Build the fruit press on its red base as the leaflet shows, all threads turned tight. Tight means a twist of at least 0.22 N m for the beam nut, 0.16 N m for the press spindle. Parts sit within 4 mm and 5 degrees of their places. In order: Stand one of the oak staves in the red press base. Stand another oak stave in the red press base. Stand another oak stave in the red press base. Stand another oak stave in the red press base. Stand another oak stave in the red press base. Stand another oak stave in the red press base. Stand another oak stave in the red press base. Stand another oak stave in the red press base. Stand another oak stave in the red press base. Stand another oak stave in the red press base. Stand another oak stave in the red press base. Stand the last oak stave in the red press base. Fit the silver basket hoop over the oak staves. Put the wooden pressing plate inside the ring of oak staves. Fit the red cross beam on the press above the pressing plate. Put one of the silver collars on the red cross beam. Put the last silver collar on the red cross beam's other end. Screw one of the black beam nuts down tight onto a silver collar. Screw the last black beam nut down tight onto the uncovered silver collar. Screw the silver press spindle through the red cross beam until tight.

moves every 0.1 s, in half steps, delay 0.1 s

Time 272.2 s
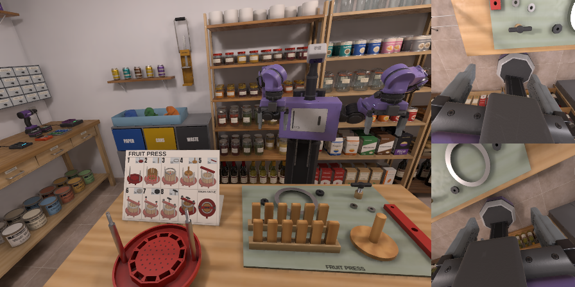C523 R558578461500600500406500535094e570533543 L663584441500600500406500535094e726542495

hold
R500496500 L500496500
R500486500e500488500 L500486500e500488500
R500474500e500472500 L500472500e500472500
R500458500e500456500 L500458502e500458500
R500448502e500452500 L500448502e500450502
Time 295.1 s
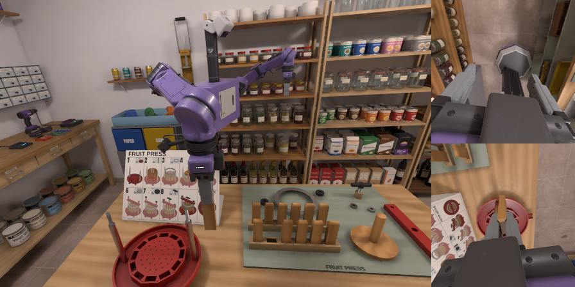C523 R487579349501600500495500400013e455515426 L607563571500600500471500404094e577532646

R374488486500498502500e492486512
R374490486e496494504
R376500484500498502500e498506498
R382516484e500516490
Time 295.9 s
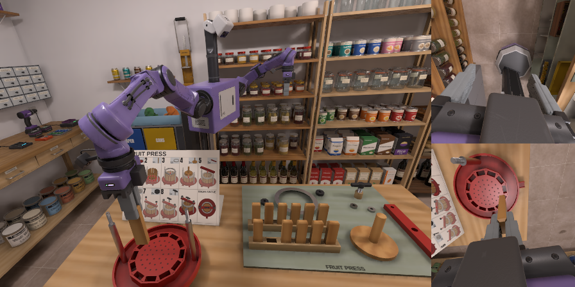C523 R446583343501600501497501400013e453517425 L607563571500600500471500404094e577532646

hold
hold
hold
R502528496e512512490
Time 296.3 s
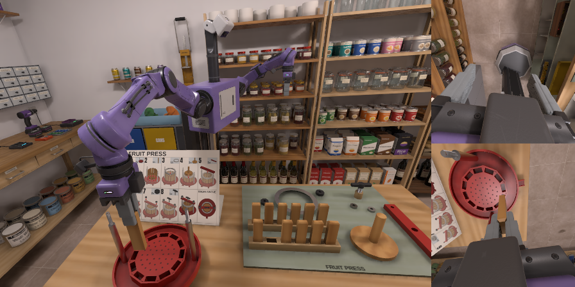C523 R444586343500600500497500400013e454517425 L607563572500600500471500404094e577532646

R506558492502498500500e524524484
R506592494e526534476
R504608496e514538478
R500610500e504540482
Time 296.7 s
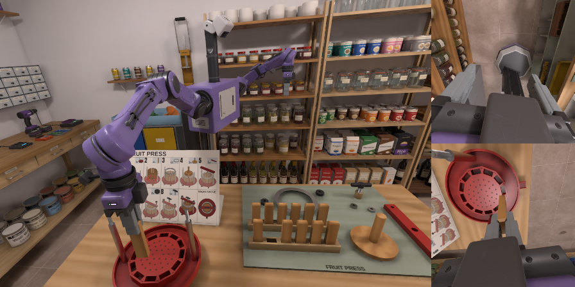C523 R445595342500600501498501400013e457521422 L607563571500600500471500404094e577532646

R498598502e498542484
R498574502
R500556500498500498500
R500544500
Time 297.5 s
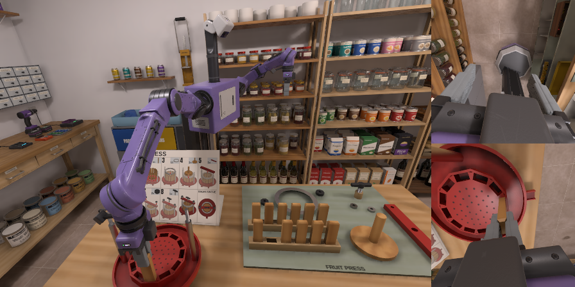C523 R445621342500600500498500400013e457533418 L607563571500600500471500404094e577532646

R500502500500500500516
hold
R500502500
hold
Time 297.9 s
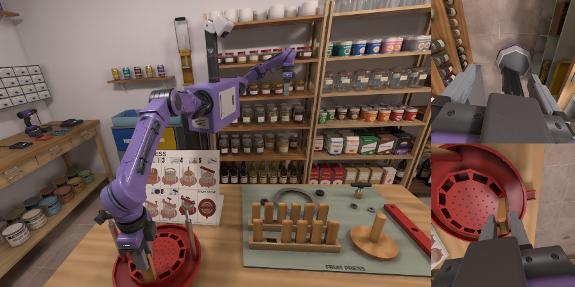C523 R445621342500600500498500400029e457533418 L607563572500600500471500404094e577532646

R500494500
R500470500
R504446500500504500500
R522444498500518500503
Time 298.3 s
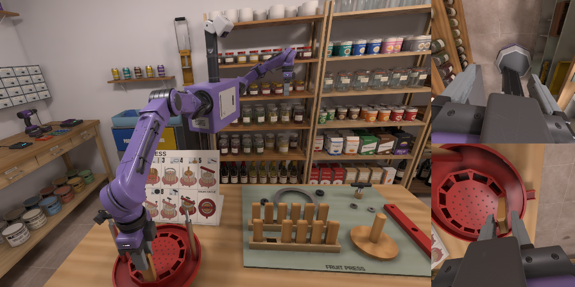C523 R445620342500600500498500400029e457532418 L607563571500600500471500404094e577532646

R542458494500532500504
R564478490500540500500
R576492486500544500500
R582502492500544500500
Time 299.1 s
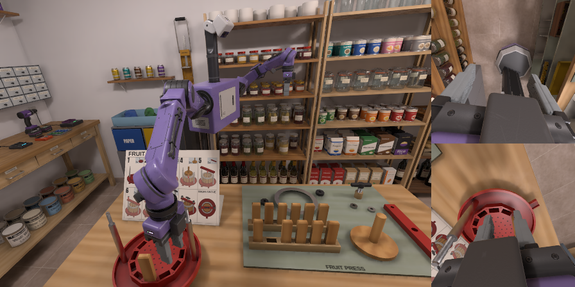C523 R467612340500600500454500411037e470526419 L607563571500600500471500404094e577532646

R576504532500542500504
R576504536500542498500
R574506538500542498500
R574506542502544498500
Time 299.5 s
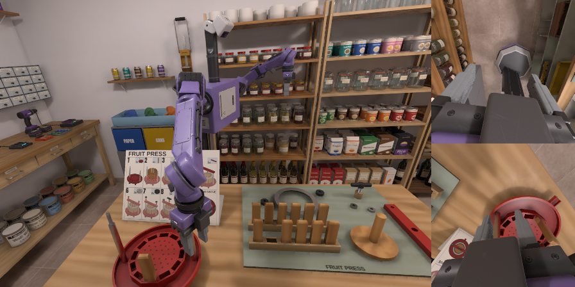C523 R481613346500600499431499428041e480521422 L607563571500600500471500404094e577532646

R574504544502544500504
R574504546502544500500
R574504548500542500500e562480532
R572506550500542500500
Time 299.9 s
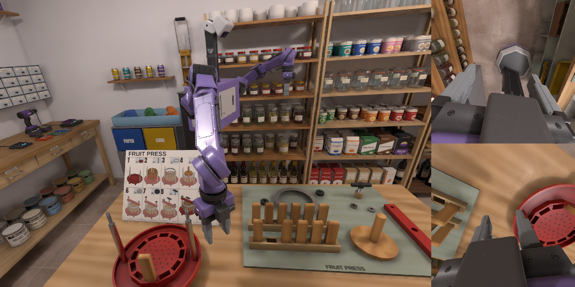C523 R495614354500600500413500450045e490516426 L607563571500600500471500404094e577532646

R574506550500542500504
R574506548500544500500
R572504548500544498500
R572506548500544498500
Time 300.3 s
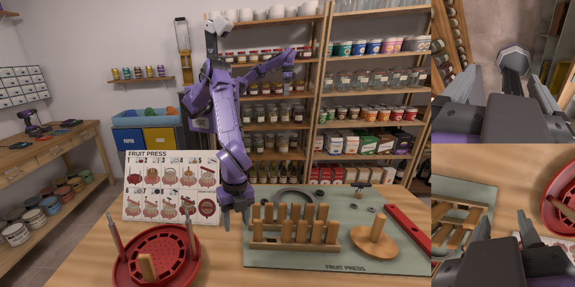C523 R509615364500600500403499476049e501513433 L607563571500600500471500404094e577532646

R570506548502542500503
R564512544502536500500
R550516534502528500500
R530516520500518500500
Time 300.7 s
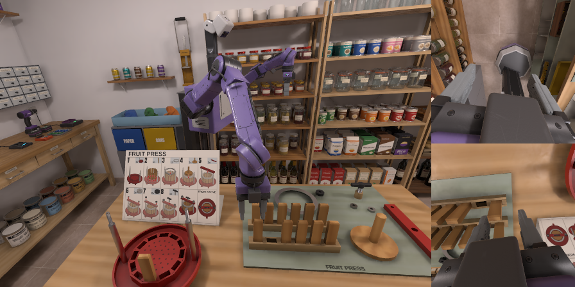C523 R522616373500600500400500504052e510513440 L607563572500600500471500404094e577532646

hold
hold
hold
hold
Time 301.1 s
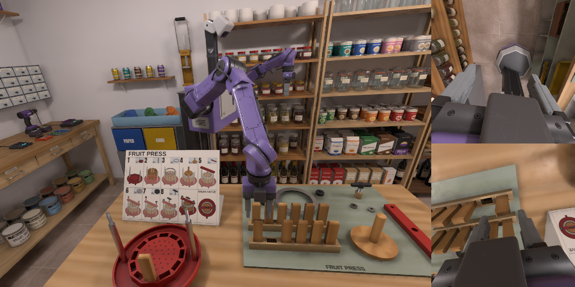C523 R526619375500600500401500512052e513514441 L607563571500600500471500404094e577532646

R500518500500498498500
R502536500
R500550500
R500550498500498500500
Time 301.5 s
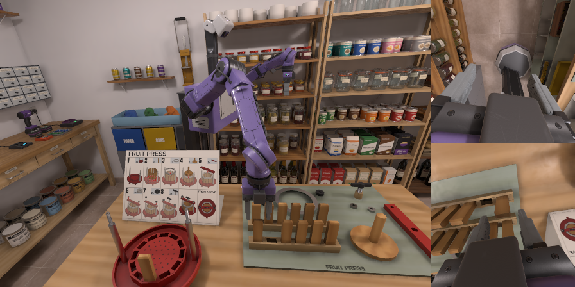C523 R526621375500600500401500511052e513515440 L607563572500600500471500404094e577532646

R500536500
R500518500
hold
hold
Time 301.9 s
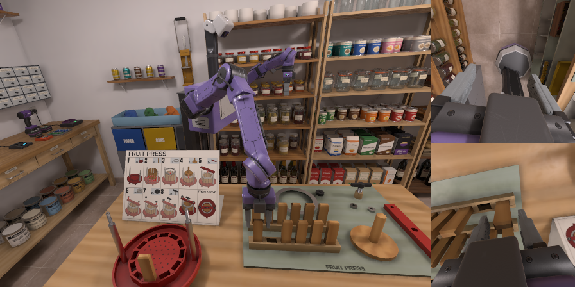C523 R526629375500600500401500510052e513519438 L607563571500600500471500404094e577532646

R500500500
R500502500500500500460
R500502500500500500460
R500500500500500500460
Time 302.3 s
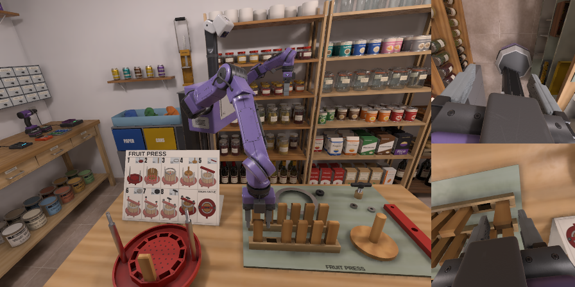C523 R526629375500600500401500510045e513519438 L607563572500600500471500404094e577532646

R500500500500500500490
R500482500500500500490
R500454500500500500490e500476516
R490428502500508500500e494458526
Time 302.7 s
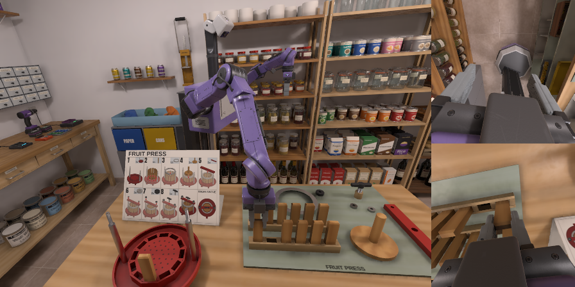C523 R526628375500600500401500510029e513519438 L607563571500600500471500404094e577532646

R470418510500524500500e488450532
R450420516500536500500e482446534
R436426518502542500500e480448534
R426432518502544500500
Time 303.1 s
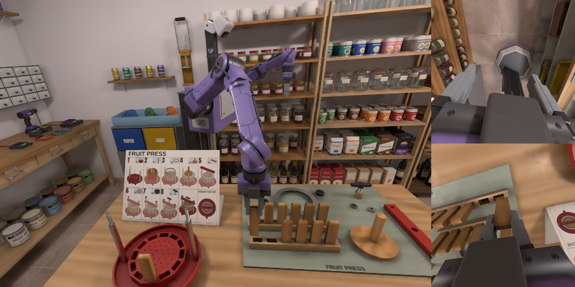C523 R522614376501600499403501523029e511510444 L607563571500600500471500404094e577532646

R422436520502544500500
R420438520502544502500
R420438520500544502500
R420438518500546502500
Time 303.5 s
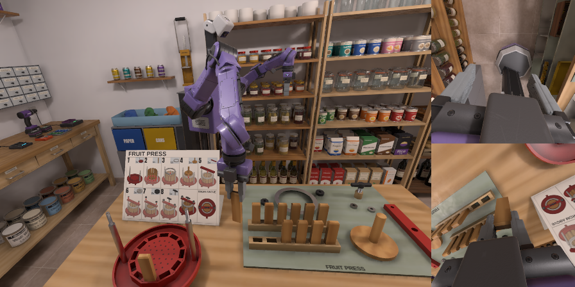C523 R508602380501600500413501549029e506501450 L607563571500600500471500404094e577532646

R420440516500546500500
R422442512502544500500
R422444508502544500500
R424448502502544502500
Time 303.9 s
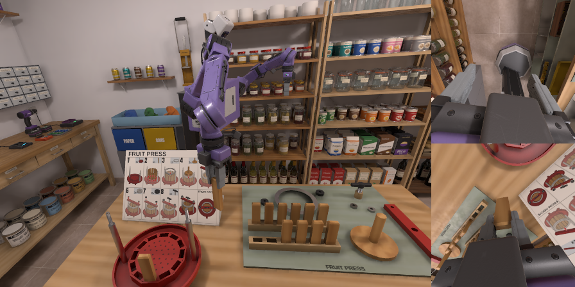C523 R493590383501600499430501572029e502494455 L607563572500600500471500404094e577532646

R426450498500546502500
R432452490500544502500e490498496
R434458482500544502500
R440466466500544500500
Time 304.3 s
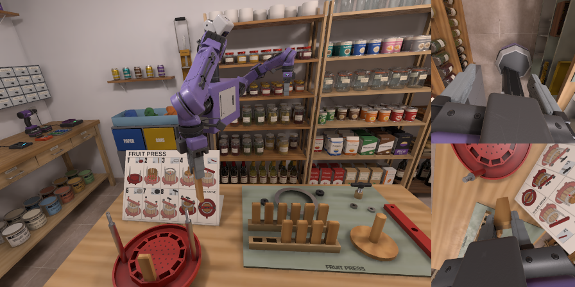C523 R479581382501600500454501589029e498492457 L607563571500600500471500404094e577532646

R446476448500544500500
R452492428500544500500
R458512414500544502500
R468536418500538500500
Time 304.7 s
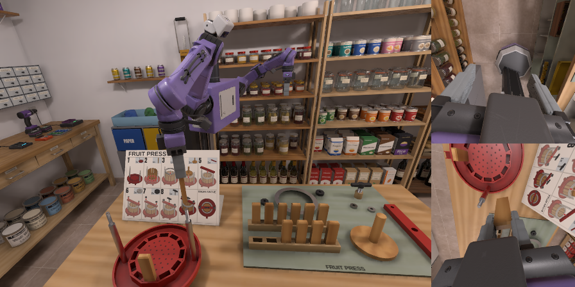C523 R469576374500600500481500598029e494495449 L607563572500600500471500404094e577532646

R478558436498528500500
R488558462498516500500
R496536486
hold
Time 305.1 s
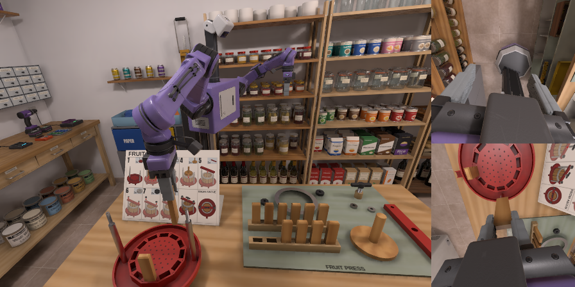C523 R464584361500600501501499600029e490504436 L607563571500600500471500404094e577532646

hold
hold
hold
hold
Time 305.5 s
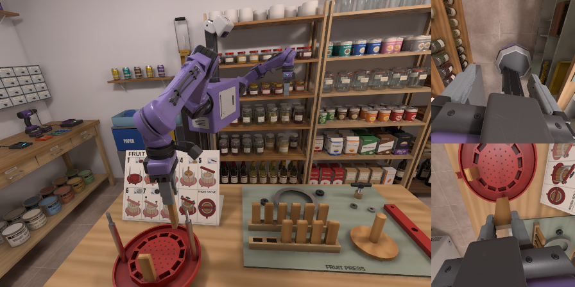C523 R464586361500600500502500600029e490504436 L607563572500600500471500404094e577532646

R500500498
R500500498
hold
hold
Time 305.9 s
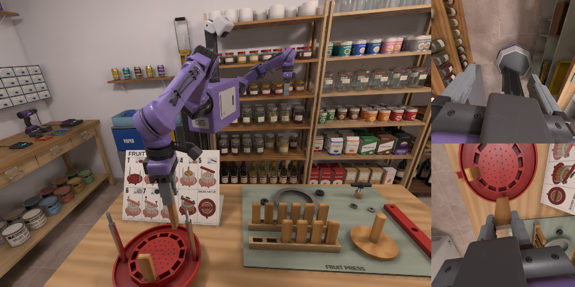C523 R464586360500600500502500600029e490504436 L607563571500600500471500404094e577532646

R502500500
hold
hold
R500526502
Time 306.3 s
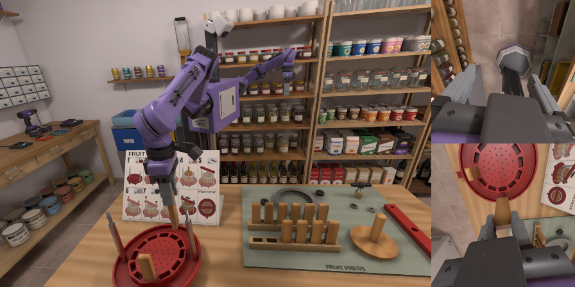C523 R464586360500600500502500600029e490504435 L607563571500600500471500404094e577532646

R500556502e512522484
R500592502
R500608498
R500610498
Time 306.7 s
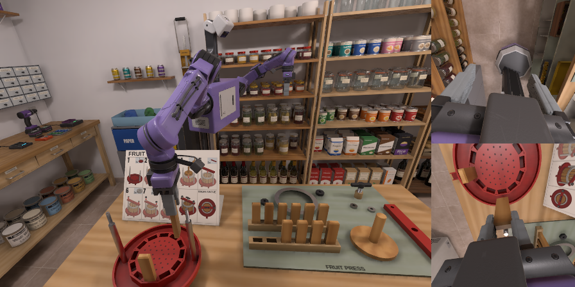C523 R464598361500600500502500600029e492508433 L607563572500600500471500404094e577532646

R500596500498500500500
R500572502
R500554502
R500542500
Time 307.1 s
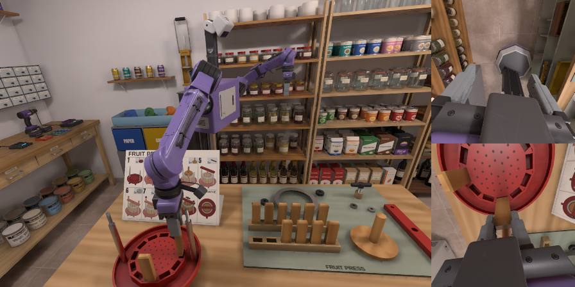C523 R464615360500600500502500600029e491516427 L607563571500600500471500404094e577532646

R500538500
R500526500
hold
hold
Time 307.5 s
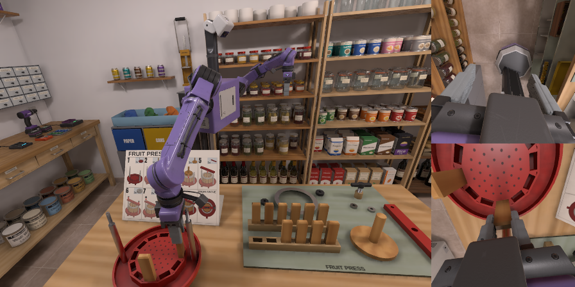C523 R464621360500600500502500600029e491519425 L607563571500600500471500404094e577532646

R500502502
hold
R500502500500500500513
hold
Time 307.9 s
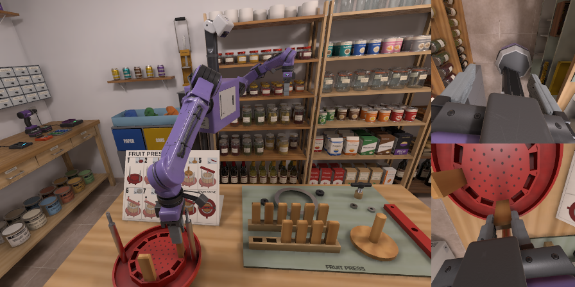C523 R464621360500600499502501600029e491519425 L607563572500600500471500404094e577532646

hold
hold
R500494500
R500470502
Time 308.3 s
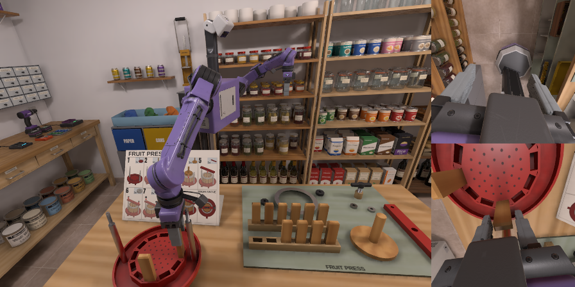C523 R464621360500600499502501600042e491519425 L607563571500600500471500404094e577532646

R502440500
R508410498500502500500e512462528
R520394496e516460534
R550408492502504500500e526470532
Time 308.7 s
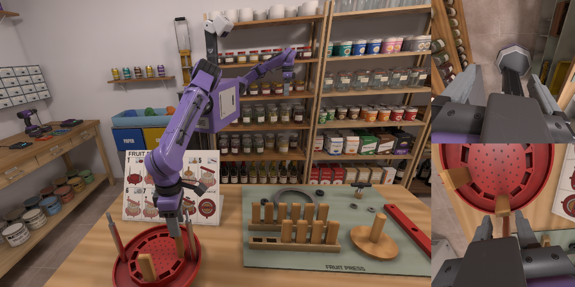C523 R465609360500600499503501600042e492514428 L607563571500600500471500404094e577532646

R580436488502504500497
R606478492502504500500
R616508502500504500500
R616526522
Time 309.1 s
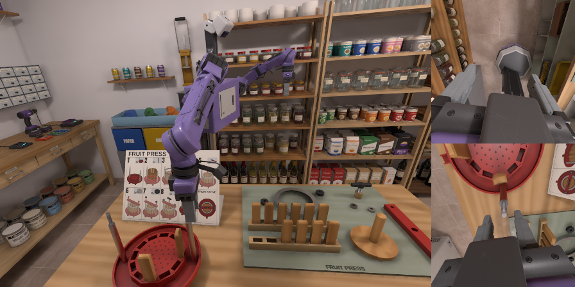C523 R480599359500600500505500600039e497511433 L607563572500600500471500404094e577532646

R612530538500504500500
R608530552
R606530560e562502548
R602530564500502498500e558502552
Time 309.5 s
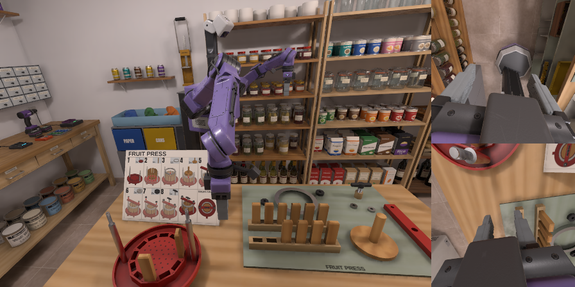C523 R501605366500600500507500600039e508511440 L607563571500600500471500404094e577532646

R600530566500504498497e554504554
R598530568
R598530570502504500500
R598530572
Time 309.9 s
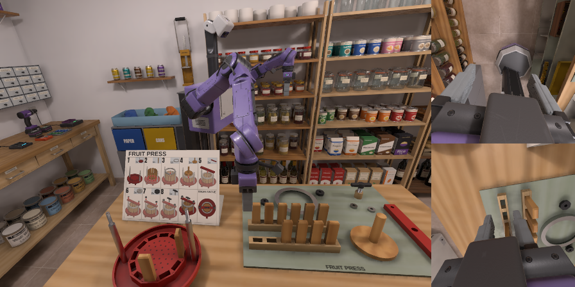C523 R520611379500600499509501600036e519512450 L607563571500600500471500404094e577532646

R594530570
R582532558500502500500
R562532544e530518532
R536522526
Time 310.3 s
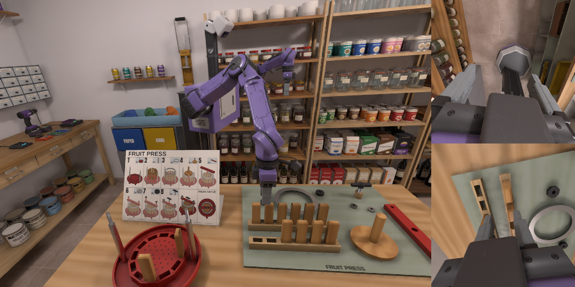C523 R537616391499600500511500599036e526514459 L607563572500600500471500404094e577532646

hold
R502502502
hold
hold
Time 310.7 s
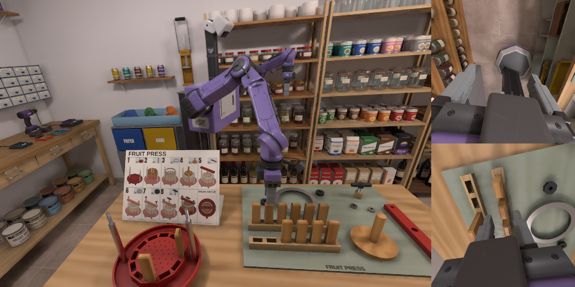C523 R540619394500600500511500599036e528516462 L607563571500600500471500404094e577532646

hold
hold
R500498500
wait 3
R500518500
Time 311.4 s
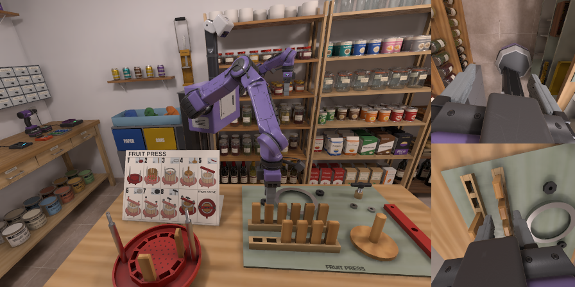C523 R540618394500600500511500599036e528515462 L607563571500600500471500404094e577532646

R500538500
R498552500
R500552498
R500536498
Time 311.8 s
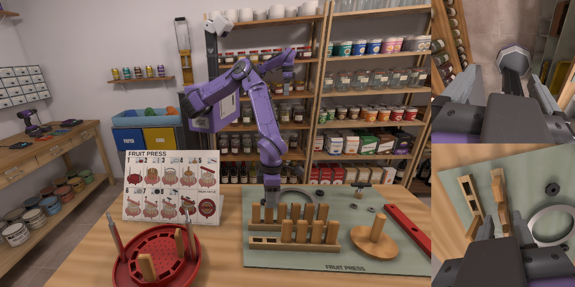C523 R540624394500600500511500599036e529518460 L607563572500600500471500404094e577532646

R500518500
hold
R500502502
hold
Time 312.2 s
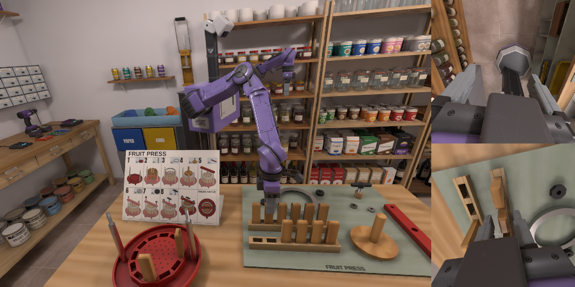C523 R540629394500600500511500599036e530521458 L607563571500600500471500404094e577532646

R500500500500500498464
hold
hold
hold
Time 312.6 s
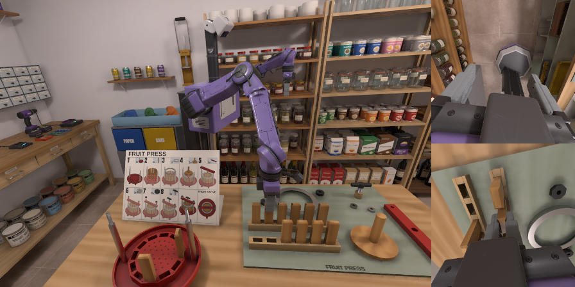C523 R540629394500600500511500599013e529521458 L607563571500600500471500404094e577532646

R500484500
R500454500
R500418500500502500500e490462530
R500390500500506500500e486450540
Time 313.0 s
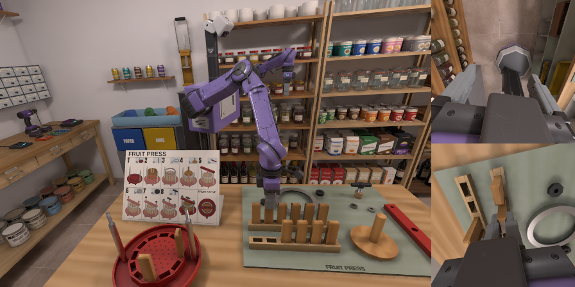C523 R540624393501600500511500599013e529519459 L607563571500600500471500404094e577532646

R498374500500508502500e480448540
R496368496500510502500e474446534
R490374482502510502500e470456518
R482382462502512500500e468466496
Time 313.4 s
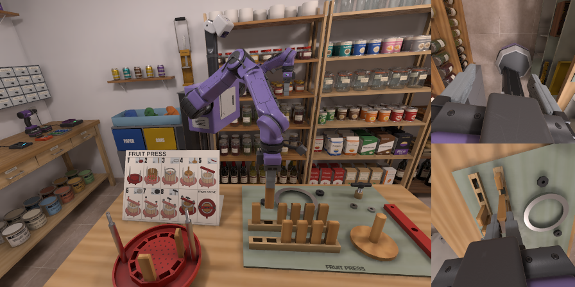C523 R540601393500600499516501599013e525509466 L607563572500600500471500404094e577532646

R470404434502512500500
R460430410500512500500
R446462396500512500500
R432484394500512500500
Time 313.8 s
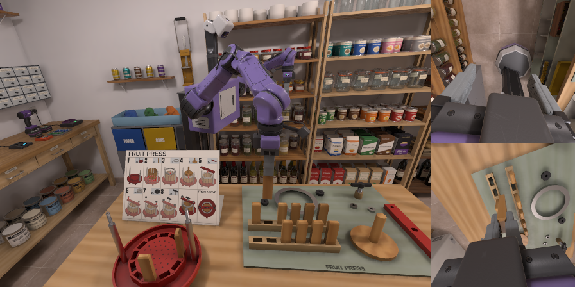C523 R534584381500600500524500597013e519505461 L607563572500600500471500404094e577532646

R416496402498512500500
R400500418498512500500e460518434
R388500436498510500500
R380500448498510500500
